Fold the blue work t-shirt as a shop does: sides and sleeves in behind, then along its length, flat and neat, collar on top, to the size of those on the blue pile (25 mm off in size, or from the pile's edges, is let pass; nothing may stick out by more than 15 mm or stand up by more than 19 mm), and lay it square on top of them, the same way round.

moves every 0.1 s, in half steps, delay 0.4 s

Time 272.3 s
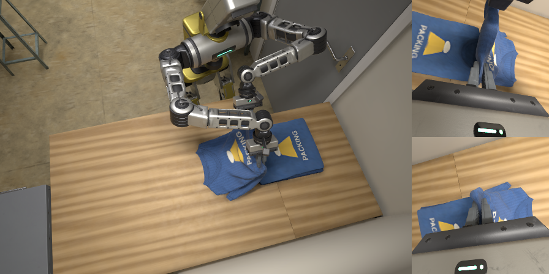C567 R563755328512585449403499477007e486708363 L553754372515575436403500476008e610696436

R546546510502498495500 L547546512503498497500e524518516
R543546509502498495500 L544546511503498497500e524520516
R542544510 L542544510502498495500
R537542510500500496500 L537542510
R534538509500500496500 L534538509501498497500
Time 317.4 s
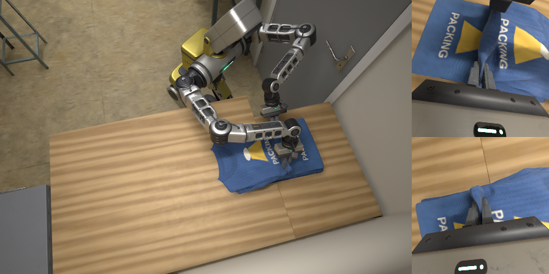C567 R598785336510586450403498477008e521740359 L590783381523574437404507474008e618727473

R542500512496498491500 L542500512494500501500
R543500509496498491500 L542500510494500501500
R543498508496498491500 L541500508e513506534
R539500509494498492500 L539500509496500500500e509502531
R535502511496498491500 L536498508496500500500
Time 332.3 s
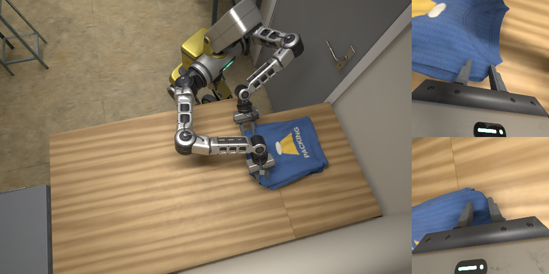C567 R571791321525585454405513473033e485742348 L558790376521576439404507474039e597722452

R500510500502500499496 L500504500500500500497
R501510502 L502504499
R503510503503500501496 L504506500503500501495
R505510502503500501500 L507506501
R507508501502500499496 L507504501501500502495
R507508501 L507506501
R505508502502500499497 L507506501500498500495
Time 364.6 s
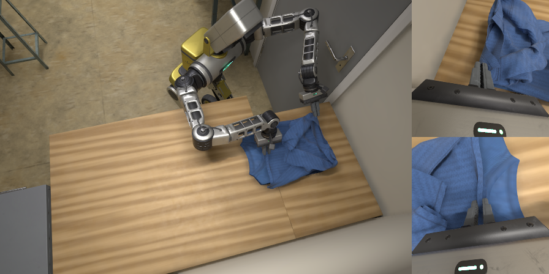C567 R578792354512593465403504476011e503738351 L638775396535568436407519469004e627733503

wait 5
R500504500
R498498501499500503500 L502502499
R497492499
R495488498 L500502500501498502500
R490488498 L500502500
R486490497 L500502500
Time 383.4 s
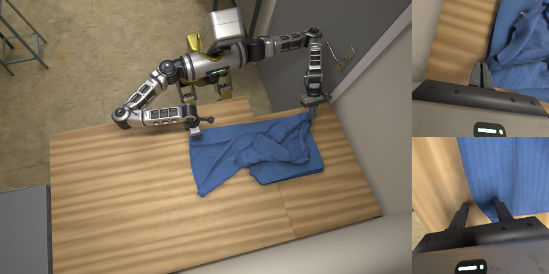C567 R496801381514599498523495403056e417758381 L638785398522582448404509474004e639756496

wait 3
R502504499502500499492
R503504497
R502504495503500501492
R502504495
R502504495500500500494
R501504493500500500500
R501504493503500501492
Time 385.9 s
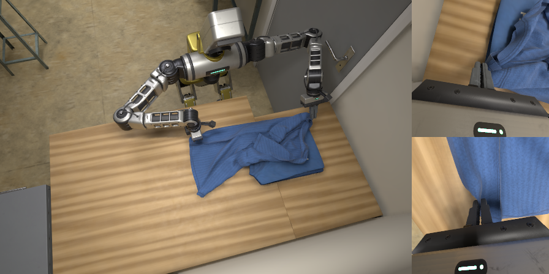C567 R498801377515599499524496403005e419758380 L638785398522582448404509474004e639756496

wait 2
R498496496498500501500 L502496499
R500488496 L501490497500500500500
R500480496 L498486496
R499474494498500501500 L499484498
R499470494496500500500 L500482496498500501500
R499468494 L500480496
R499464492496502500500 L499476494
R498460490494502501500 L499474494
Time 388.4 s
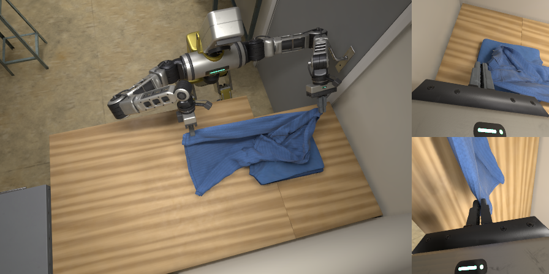C567 R491751360515588455520453414005e419735384 L632748386525568431404508473004e640744484

R485442476475500498500 L486448473483502496500
R486444478473502499500 L487450475484500498500e494476487
R482448479475502498500 L484450479484500498500
R483450481475502498500 L484450479483502496500
R485452480475502498500 L485454476485502496500
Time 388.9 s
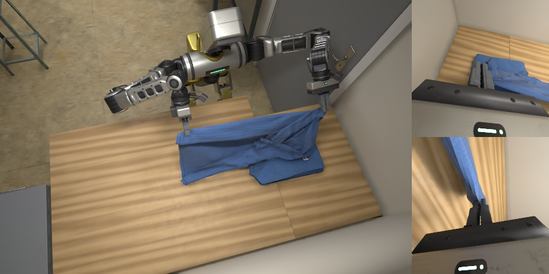C567 R487736354516576437518435426005e417732387 L628734380526559423404507473004e640740479

R486454482477500497500 L486458478486500497500
R482458484479500496500 L487458480486500497500
R483460486479502496500 L488460481486500497500
R487464486480502498500 L488464481486500497500
R487468486481500497500 L488468481488502499500
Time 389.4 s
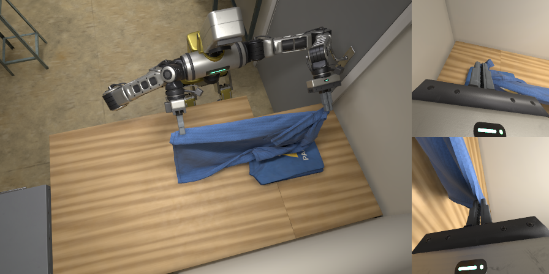C567 R483722348516560422515420442004e415731389 L624722374526547416404506473004e638734475

R485470487481500497500 L490470482490502498500
R486474489484500498500 L490472487490500498500
R490478491487500499500 L491476489490500498500
R494486496 L495486493
R499494498497502499500
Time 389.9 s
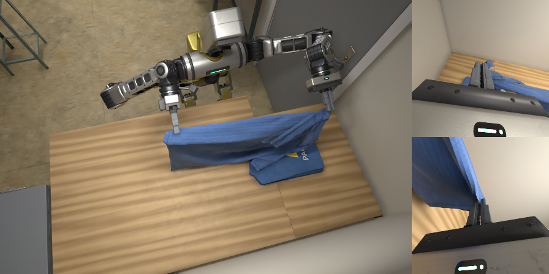C567 R479712344518544412513410458004e412732391 L620712369526536411404504474004e637731471

L502500499498500501500
R500500500
hold
hold
R500496500e496494506 L500494500e498490505
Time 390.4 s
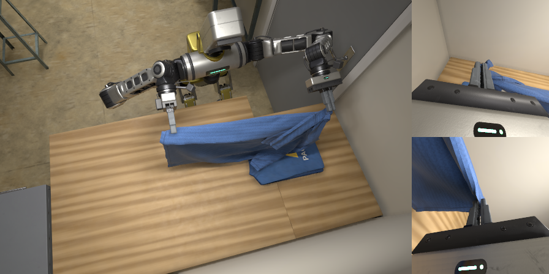C567 R477708343517537409512407465004e411733392 L619708367526531409404504474004e636730469

R500486500e496484506 L500486500e498480505
R498474501e497474503 L499474503e498474501
R500464500e500466500 L501466502e500466500
R500456500e502460499 L500456500e499458498
R500448500e504456498 L500448500e498454496
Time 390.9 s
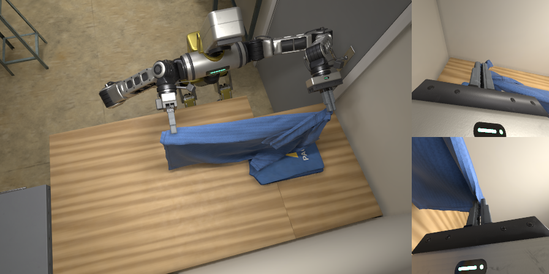C567 R477708342517537409512407464004e411732393 L619707366526531408404504474004e636729469

R498454501e502458499 L500454500e499458498
R500460500e498462501 L500460500e500460500
R500462500e498462501 L500462500e500462500
R500462500e498462501 L500462500e500462500
R498460501e500462500 L500460500e500460500
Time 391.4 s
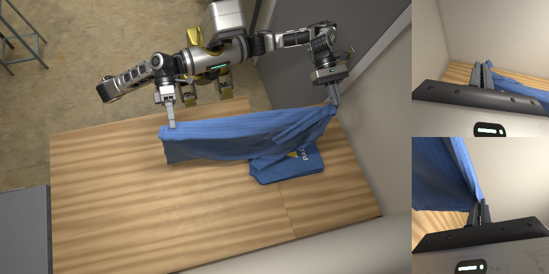C567 R477695343517537409512407464004e411720393 L619695367526531409404504474004e636717469

R498460501e498462501 L500462500e500460500
R500458500e500460500 L501460502e500460500
R500460500e500462500 L503462501e500462500
R500464500e498464501 L503462501e500462500
R500462500e498462501 L500460500e500460500
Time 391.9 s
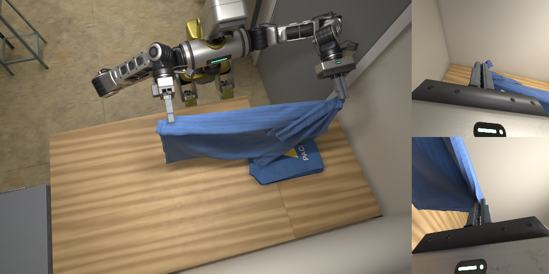C567 R477685343517537409512407464004e411711393 L619685367526531409404504474004e636708469

R500458500e500460500 L500458500e499458498
R500458500e500460500 L500458500e499460498
R500462500e498464501 L500464500e500462500
R500464500e498464501 L500466500e500464500
R498462501e498464501 L500462500e500462500
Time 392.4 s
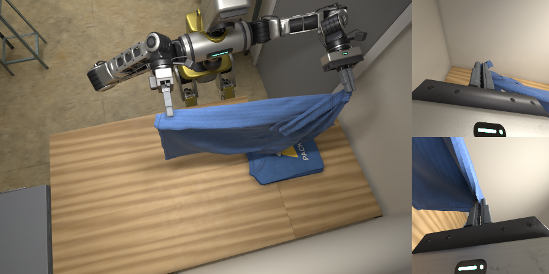C567 R477674343517537409512407464004e411700393 L619674367526531409404504474004e636698469

R498462501e498464501 L501462502e500462500
R500464500e498464501 L501462502e500462500
R500464500e500464500 L500462500e500462500
R500466500e498466501 L500468500e502464499
R500476500e495472502 L500476500e503470503
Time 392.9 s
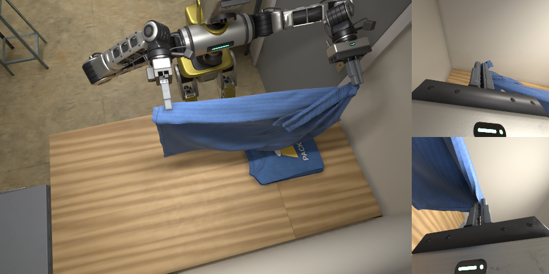C567 R477664343517537409512407464004e411690393 L619664367526531409404504474004e636687469

R500488500e495484502 L502488499e502482504
Le500494500
R500498500
hold
hold
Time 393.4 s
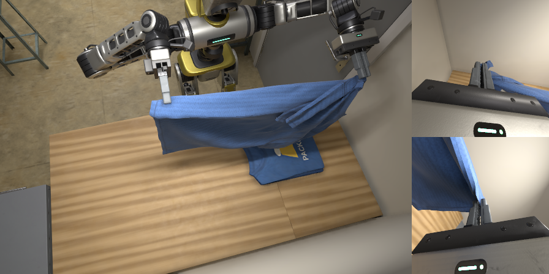C567 R477656343517537409511407464004e411680393 L619656367526531409404504474004e636677469

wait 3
B493500500
B479500500
B464500500
B452500500
B447500499
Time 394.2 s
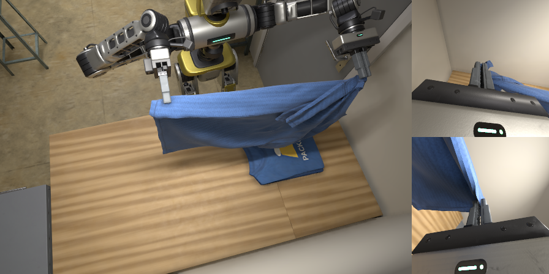C567 R477656343517537409512407464004e410680393 L619655366526531409404504474004e636677469

L499498503 B448500499
B456500500
B469500500
B486500500
B498500497
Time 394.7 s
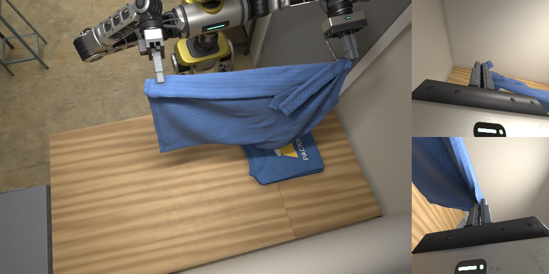C567 R470656365517537409511407465004e402680417 L611655388526531408403504474004e628677493

B503500492
B502500484
B500500477
R496498502 L498498501 B499500470
B499500463
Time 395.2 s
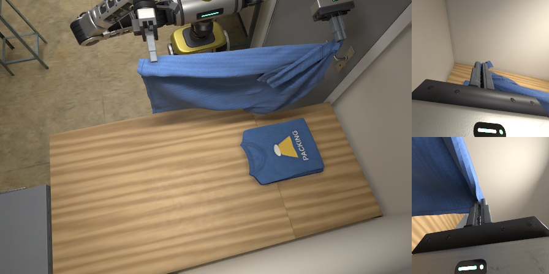C567 R465656375517537409511407464004e399680426 L607655398525531408403504475004e625677500

B500500457
R498500501 B500500451
B500500445
L498498501 B499500440
B500500435
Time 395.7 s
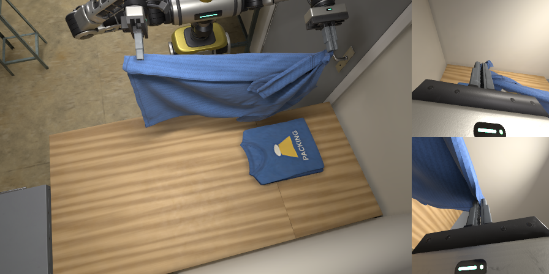C567 R454656378508537408508407463004e392680435 L597655388517531406401504484004e625677489

R499498503 B500500431
L499500498 B500500427
R498500501 B500500424
B500500421
B500500419
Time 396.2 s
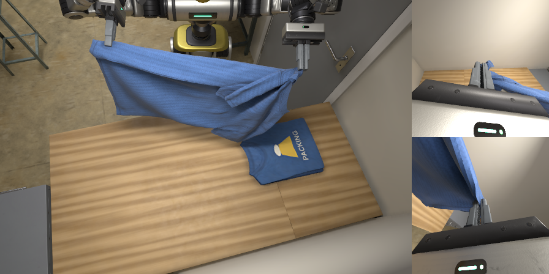C567 R425656394486537408499407463004e378680467 L566655368494531405400504508004e616676456

B500500417
B500500417
B500500417
B500500417
B500500418
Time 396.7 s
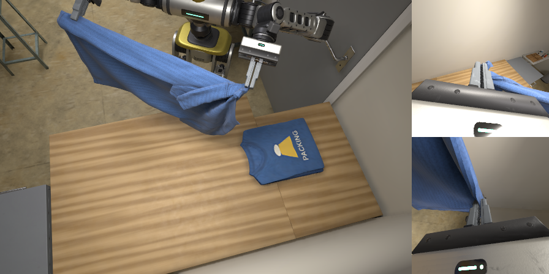C567 R399656417462537415489407464004e373680497 L528655355469531410406504534004e602676429

B500500420
B500500422
B500500425
B500500429
B500500433
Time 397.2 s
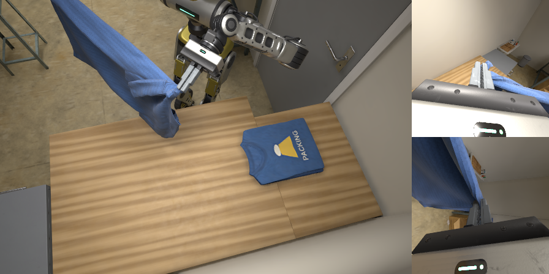C567 R376656457435537433478407470004e380680544 L476655354440531426423504564004e567676397

B500500438
B500500443
B500500448
L502500499 B500500454
B500500460
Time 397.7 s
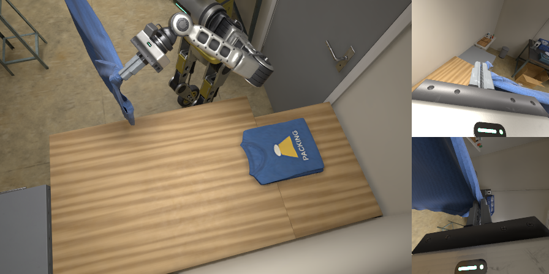C567 R368656493420537453471407477004e396680574 L437655366422531445443504582004e537676383

R501498497 B500500467
L502500499 B500500473
B500500480
R500500500 L502498499 B500500488
R499500498 L504498498 B501500495
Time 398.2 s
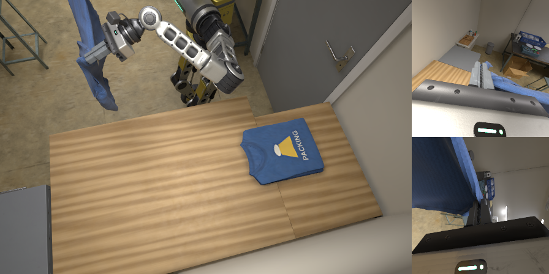C567 R368656515413537467467407483004e407680589 L415655379414531459458504591004e520676379

B506500499
B516500500
B528500500
B540500500
B550500501
